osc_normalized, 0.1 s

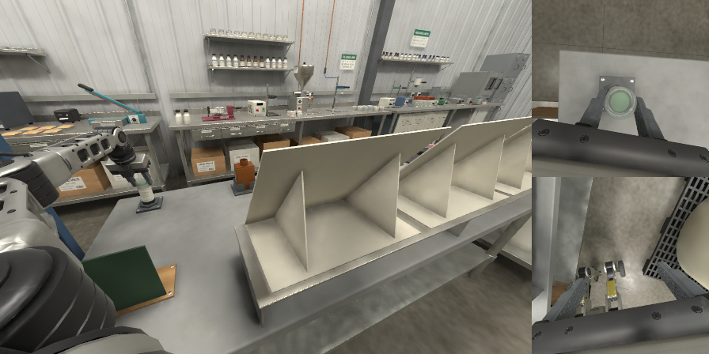R 400 -265 305, 0 0 -100, 0 -100 0, 110. L 293 793 109, 23 26 -94, 75 -66 1, 43. Base. Camera 112 56 446, 70 54 -47, 61 -79 0

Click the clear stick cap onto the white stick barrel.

[0.000, 0.000, 0.000, 0.000, 0.000, 0.000, -1.00, 0.000, 0.000, -0.008, 0.000, 0.000, 0.000, 0.41, 0.000, 0.000, 0.000]
